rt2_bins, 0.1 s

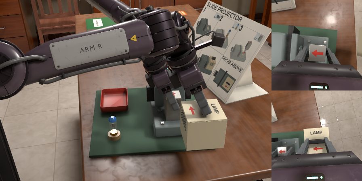R 561 -171 222, 41 0 -91, 0 -100 0, 49. L 519 10 119, 39 0 -92, 0 -100 0, 62. Base. Camera 383 -789 639, 2 86 -51, 100 -5 -4

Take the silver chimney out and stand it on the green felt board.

0 128 128 128 128 128 128 164 128 129 128 128 128 128 122 128 128 128
